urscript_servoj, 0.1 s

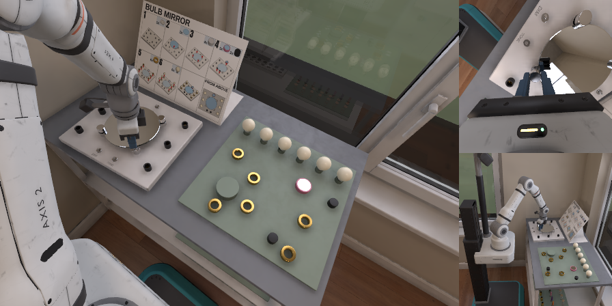R joints -40 36 112 12 34 69, 420 337 85, -9 8 -99, 63 78 0, 23. Torso joints 480. Base. Camera 205 -106 671, 50 26 -82, 56 -82 8
servoj([-0.7017, 0.6339, 1.9468, 0.2055, 0.5879, 1.2069])
rq_move(202)
set_torso([0.480])
set_base([0.000, 0.000, 0.0000])

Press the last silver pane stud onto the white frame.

servoj([-0.7025, 0.6416, 1.9457, 0.2114, 0.5788, 1.2020])
rq_move(254)
